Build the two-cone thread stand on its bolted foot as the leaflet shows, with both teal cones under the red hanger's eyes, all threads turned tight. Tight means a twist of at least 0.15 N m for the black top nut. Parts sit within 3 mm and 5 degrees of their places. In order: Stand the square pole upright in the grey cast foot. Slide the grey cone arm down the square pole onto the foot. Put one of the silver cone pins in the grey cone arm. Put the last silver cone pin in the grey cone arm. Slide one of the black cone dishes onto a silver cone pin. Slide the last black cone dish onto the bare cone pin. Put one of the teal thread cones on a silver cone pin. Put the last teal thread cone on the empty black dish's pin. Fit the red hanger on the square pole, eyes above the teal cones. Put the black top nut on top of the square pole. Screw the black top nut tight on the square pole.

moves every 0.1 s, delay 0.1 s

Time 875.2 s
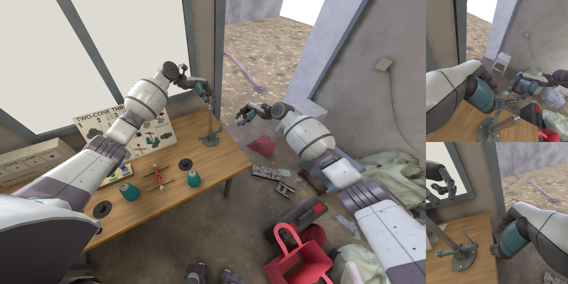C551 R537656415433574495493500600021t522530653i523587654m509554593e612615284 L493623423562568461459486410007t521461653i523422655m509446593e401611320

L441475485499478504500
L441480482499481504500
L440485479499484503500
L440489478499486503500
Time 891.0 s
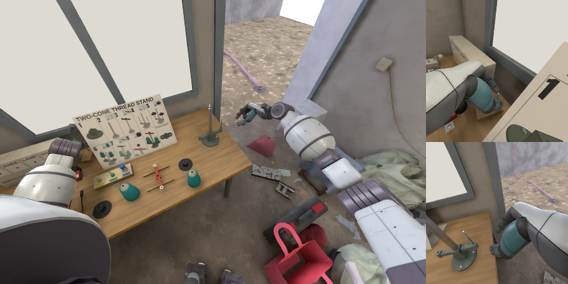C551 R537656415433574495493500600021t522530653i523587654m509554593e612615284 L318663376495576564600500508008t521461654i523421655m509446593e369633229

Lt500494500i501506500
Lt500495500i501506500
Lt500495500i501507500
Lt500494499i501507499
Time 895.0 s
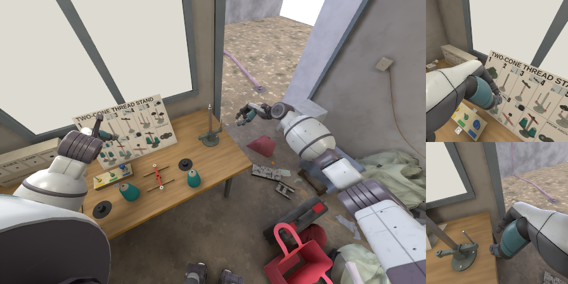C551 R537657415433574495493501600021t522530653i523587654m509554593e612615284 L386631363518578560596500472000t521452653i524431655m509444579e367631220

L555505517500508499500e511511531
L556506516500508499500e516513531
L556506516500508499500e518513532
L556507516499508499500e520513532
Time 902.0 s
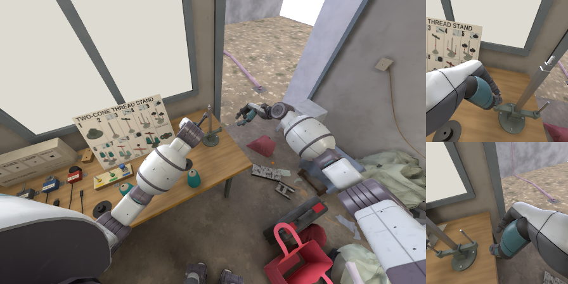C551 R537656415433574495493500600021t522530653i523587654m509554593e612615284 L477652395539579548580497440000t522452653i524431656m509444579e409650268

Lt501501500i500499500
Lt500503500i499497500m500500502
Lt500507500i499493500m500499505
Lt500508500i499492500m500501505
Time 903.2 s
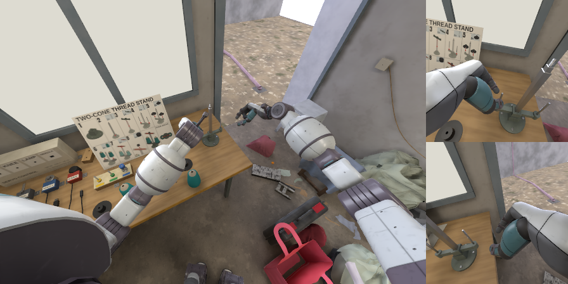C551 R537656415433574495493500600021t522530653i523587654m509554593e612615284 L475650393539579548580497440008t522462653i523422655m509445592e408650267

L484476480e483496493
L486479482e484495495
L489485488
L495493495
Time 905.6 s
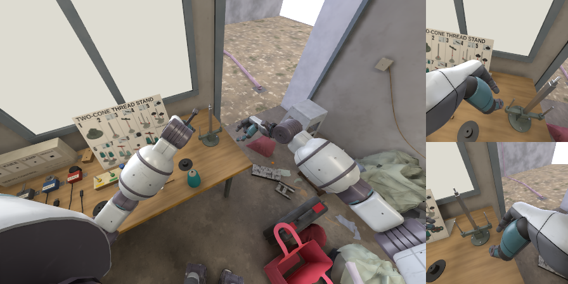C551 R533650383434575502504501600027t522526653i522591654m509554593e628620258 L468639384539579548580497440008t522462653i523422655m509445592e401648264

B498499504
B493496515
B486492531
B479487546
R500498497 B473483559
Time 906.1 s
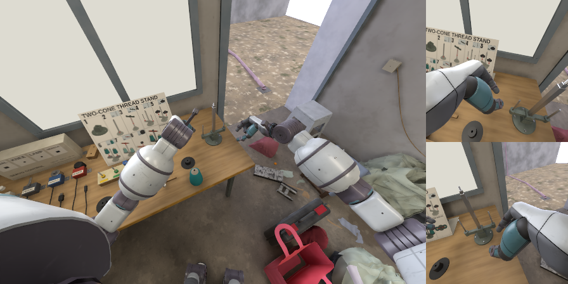C552 R533650382434575502504501600027t522526653i522591654m509554593e628620257 L468639383539579547580497440008t522462653i523422655m509445592e401648263

B469480567
B467479572
B467479572
B469481568
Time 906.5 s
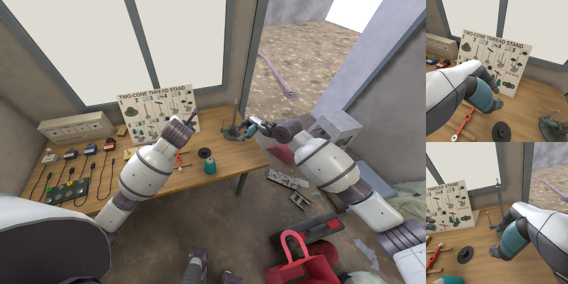C551 R533650383434575502504501600027t522526653i522591654m509554593e629620258 L468639384539579548580497440008t522462653i523422655m509445592e401648264

B473483559
B479487547
B485491532
B493495516
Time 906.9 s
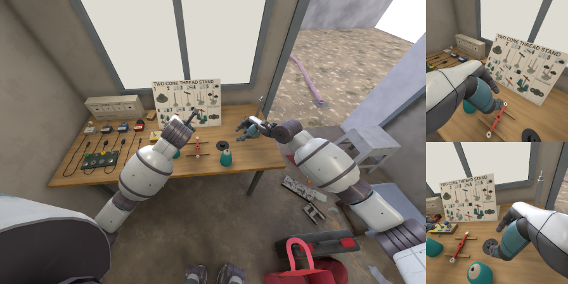C551 R533650383434575502504501600027t522526653i522591654m509554593e629620259 L468638384539579548580497439008t522462653i523422655m509445592e401648264

hold
hold
hold
hold
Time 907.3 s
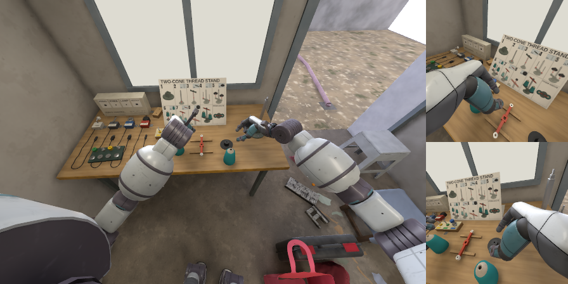C551 R533650383434575502504501600027t522526653i522591654m509554593e628620258 L468639384539579548580497440008t522462653i523422655m509445592e401648263

hold
hold
hold
hold
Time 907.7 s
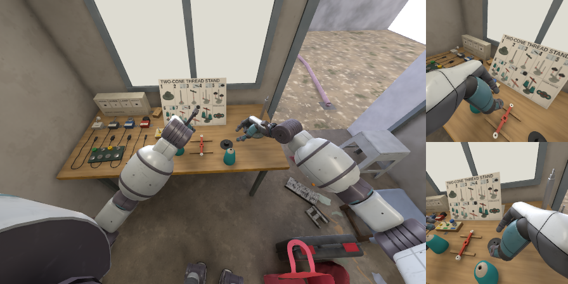C551 R533650383434575502504501600027t522526653i522591654m509554593e628620258 L468639384539579548580497440008t522462653i523422655m509445592e401648264

R502513506500502500500 L486502496500499500500t500502500i500499500
R504526511500503499500 L470504491500497500500t500505500i500495500
R504535514500504499500 L456506486500496500500t500508500i499492499e469493472
R504534516501505499500 L449507484500496501500t500510500i499490499e464489468
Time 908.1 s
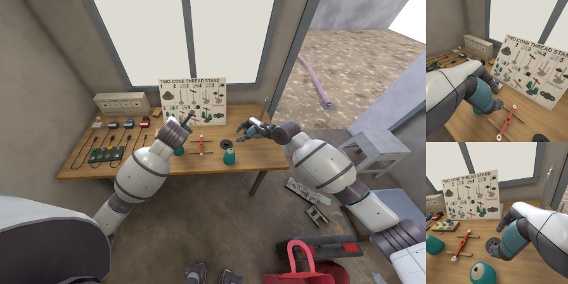C551 R534656385435576503506501600027t522526653i522591654m509554593e626622258 L462640382538579548581497441011t522464653i523420655m509445592e397648260

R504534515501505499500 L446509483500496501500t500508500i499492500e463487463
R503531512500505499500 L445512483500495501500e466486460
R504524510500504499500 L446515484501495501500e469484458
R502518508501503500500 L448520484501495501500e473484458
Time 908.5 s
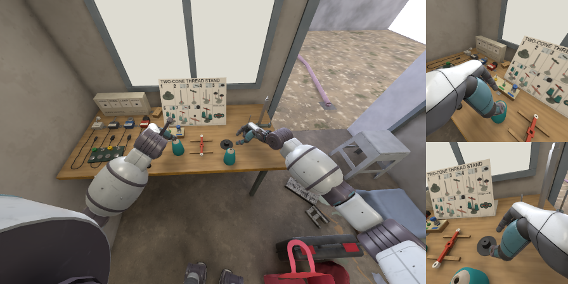C551 R536669391436576508512501599027t522526653i522591654m509554593e621626259 L440643375534579551584498446026t521474653i522410655m509445592e382643244

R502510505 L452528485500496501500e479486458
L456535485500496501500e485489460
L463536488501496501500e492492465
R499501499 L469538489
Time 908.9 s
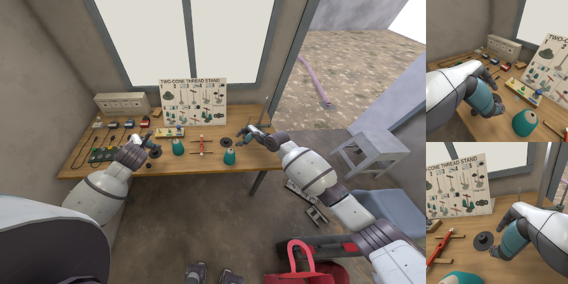C551 R537674394436576510515500599027t522526653i522591654m509554593e618628259 L420654369530579553587499451027t521474653i522410655m509445592e373636227

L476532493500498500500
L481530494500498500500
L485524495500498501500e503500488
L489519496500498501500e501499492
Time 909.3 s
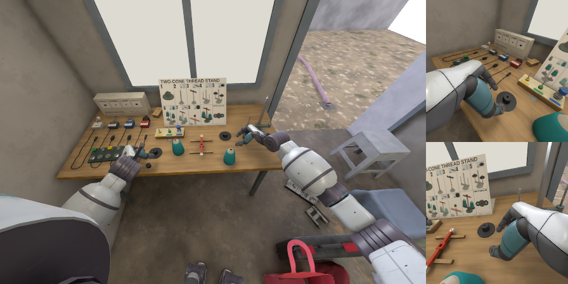C551 R536674393436576510515500599027t522526653i522591654m509554593e618628259 L408668365529579554589499454027t521474653i522410655m509445592e372635217

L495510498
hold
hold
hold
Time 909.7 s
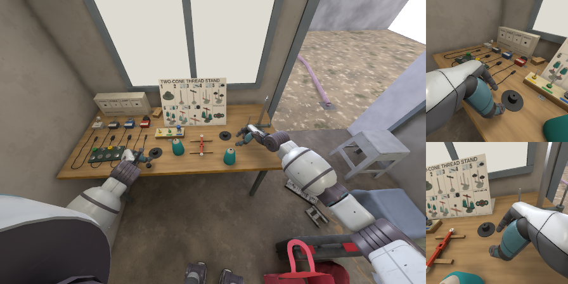C551 R536675394436576510515500599027t522526653i522591654m509554593e618628259 L405674364527579554589500455027t521474653i522410655m509445592e373635215

hold
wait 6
R499501511500505500500
R497503522500510501500
R495504526500511501500
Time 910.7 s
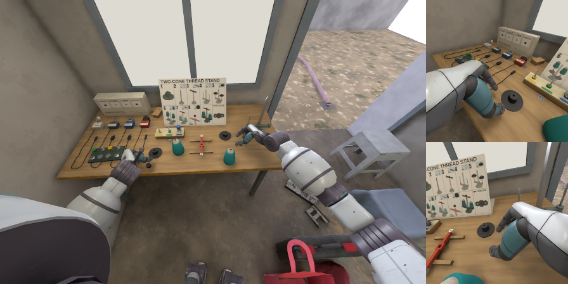C551 R536674396436576512518500598027t522526653i522591654m509554593e616629260 L405674364527579555589500455027t521474653i522410655m509445592e373635215

R497503524500511500500
R498501521500510500500
R498502516500508500500
R499501510
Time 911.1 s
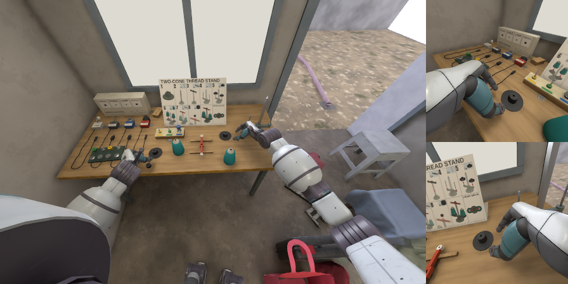C551 R535676405438575520532501595027t522526653i522591654m509554593e606634263 L406674364527579554589500455027t521474653i522410655m509445592e373635215

hold
hold
hold
hold
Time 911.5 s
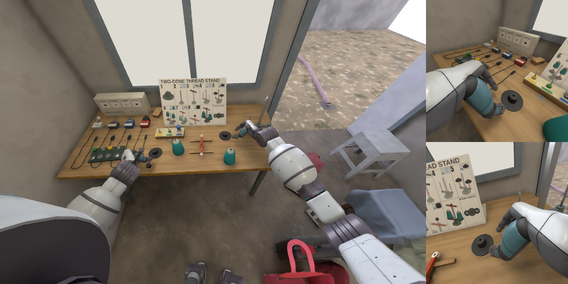C551 R534676408439576523535500594027t522526653i522591654m509554593e603636264 L405674364527579554589500455027t521474653i522410655m509445592e373635215

hold
R500500500
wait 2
R488505504
R476510509e482505510
R471514510e478506512
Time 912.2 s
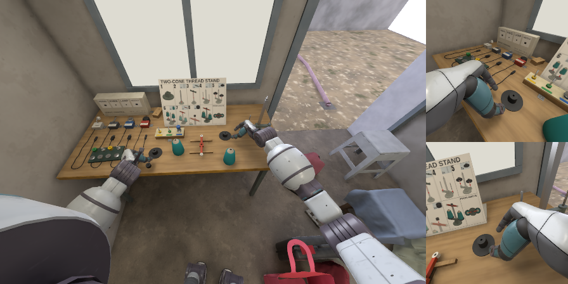C551 R531677409438575523535500594027t522526653i522591654m509554593e601636265 L405674364527579555589500455027t521474653i522410655m509445592e372635215

R476513510e479506510
R481511507e481505507
R486509505e486503505
R493505502501501501500e492501502
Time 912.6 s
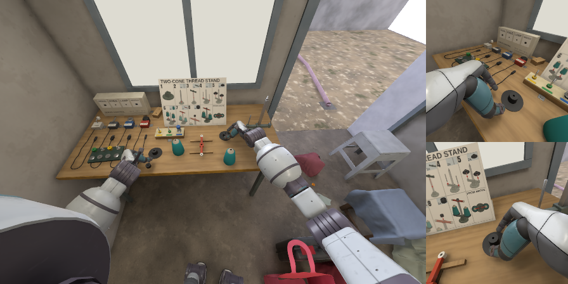C551 R522682412439576523535500594027t522526653i522591654m509554593e593638269 L405673364527579554589500455027t521474653i522410655m509445592e373635214

R497502501e497501500
R500501500500500500500e500501499
hold
hold
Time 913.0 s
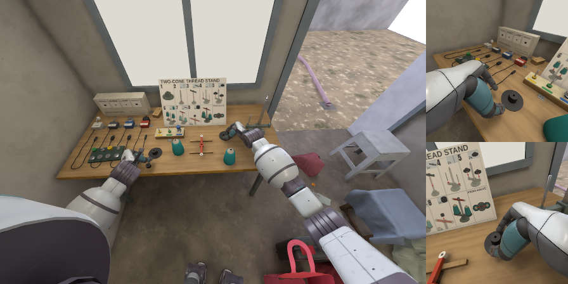C551 R520684413438575523535500594027t522526653i522591654m509554593e591638270 L405674364527579554589500455027t521474653i522410655m509445592e373635214

hold
hold
R501501500
hold
hold
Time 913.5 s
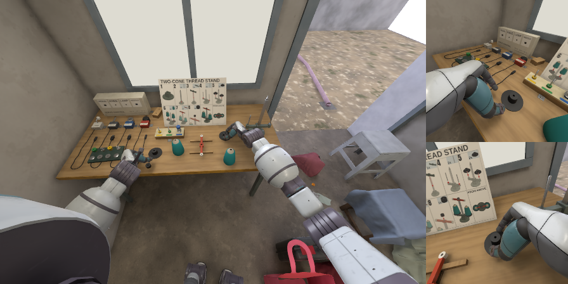C551 R520683413438575523535500593027t522526653i522591654m509554593e591639270 L405673364527579554589500455027t521474653i522410655m509445592e372635214

hold
Rt500503500i500497500
Rt500505500i501496500
hold
Ri500496500
Rt500503500i500496500
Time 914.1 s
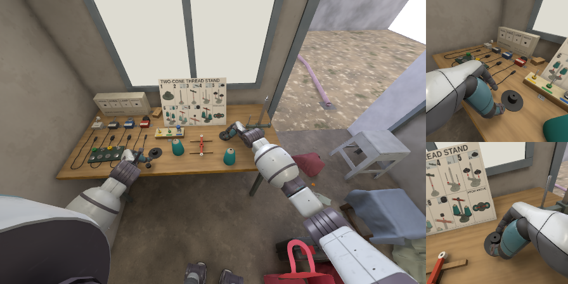C551 R520683413438575523535500594020t522530653i523587654m509554593e591638270 L405673364527579554589500455027t521474653i522410655m509445592e372635214

Ri500496500
Ri500496500
Rt499503500i500496500
Ri500496500
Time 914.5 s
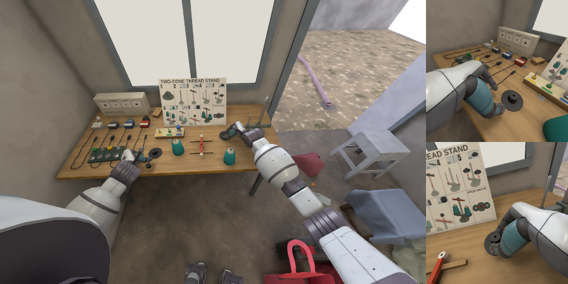C551 R520683413438575523535500594016t522532653i523583655m509554593e591638270 L405673364527579554589500455027t521474653i522410655m509445592e372635214

Rt500499500i500501500
Rt500502499i500497499m500500499
Rt501507499i501492498m500500496
Rt501511498i502489497
Rm500500496
Rt501510498i502490498m500500496
